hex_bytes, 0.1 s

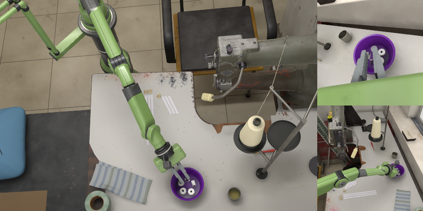R -31 1335 251, 50 58 -64, -82 9 -56, 15. Camera 1406, -9 92 39, 99 10 0

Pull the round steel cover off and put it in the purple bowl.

800800800800800800DA5
